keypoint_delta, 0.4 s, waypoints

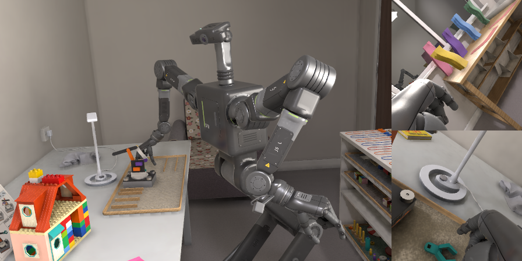R -315 643 1928, -6 99 -12, -100 -6 4, 60, tips 15 -6 124, 15 95 127, 7 44 74, -10 40 66, -21 39 60. L 305 526 884, 44 89 -9, -76 42 49, 35, tips 15 -12 124, 15 -81 125, 7 -44 74, -10 -41 66, -22 -39 60. Base. Camera 696, -2 24 97, 100 7 0

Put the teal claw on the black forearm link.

R510506524459493460498477438t500510499i501483481m500500500r500501500l499500499 L499500500498501503505497499t500500500i500500500m499500499r500500500l500500500 B500500500
